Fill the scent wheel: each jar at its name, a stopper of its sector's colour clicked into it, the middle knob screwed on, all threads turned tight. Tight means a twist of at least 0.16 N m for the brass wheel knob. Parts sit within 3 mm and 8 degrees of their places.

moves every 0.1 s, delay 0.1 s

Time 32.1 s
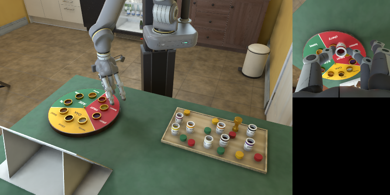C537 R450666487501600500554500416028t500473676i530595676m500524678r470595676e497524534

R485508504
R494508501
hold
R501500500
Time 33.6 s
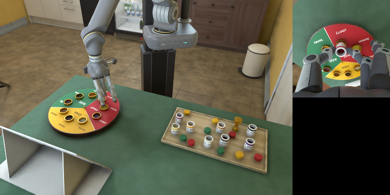C537 R442671489500600500553500415028t500473676i530595677m500524678r470595676e492528532

R500505500
R500505500
R500504500
R500504500
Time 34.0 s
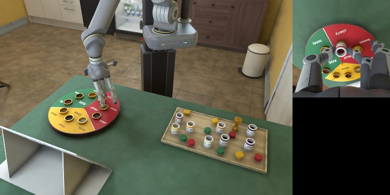C537 R442673489500600500553500415028t500473676i530595677m500524678r470595676e491529531

R500505500
R500505500
R500503500
hold
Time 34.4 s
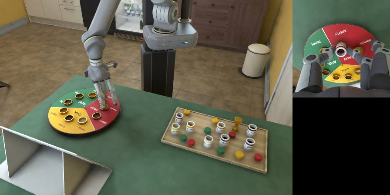C537 R442675489500600500553500415028t500473676i530595677m500524678r470595676e490530530

R500501500
hold
hold
Rt500508497m500488496
R500500500t500501500m500499500
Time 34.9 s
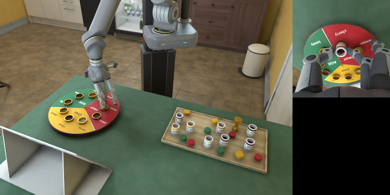C537 R442676489500600500553500415028t500473676i530595677m500524678r470595676e490530530

R500499500t500498500m500501500
R500497500t500497500m500502500
R500491500t500496500m500503500
R502483500t500493500i500509496m500508500r500508496
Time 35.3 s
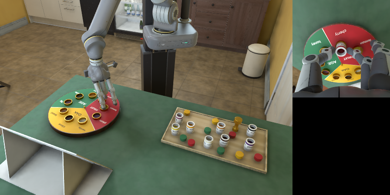C537 R442675489500600500553500415033t500470676i530595677m500526678r470595676e490530530

R513477494t500495500i500517491m500507500r500519490
R526476487i500517490r500520488
R538483480i500513491r500516489
R544491477i500511491r500512491
